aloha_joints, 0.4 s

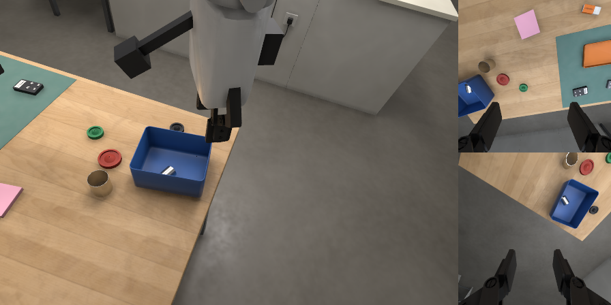R joints -11 -13 -3 103 0 91 -147, 448 -430 394, -2 1 -100, 73 69 -1, 53. L joints 35 -6 7 113 1 74 -138, 390 30 297, 0 0 -100, 0 100 0, 89. Camera 214 -540 646, 58 19 -79, 48 -87 14
[0.612, -0.113, 0.120, 1.966, 0.014, 1.287, -2.414, 1.00, -0.197, -0.219, -0.048, 1.790, -0.006, 1.595, -2.574, 0.60]

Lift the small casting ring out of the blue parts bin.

[0.607, -0.126, 0.113, 1.977, 0.015, 1.289, -2.426, 1.00, -0.115, -0.157, 0.017, 1.934, 0.017, 1.404, -2.634, 0.60]
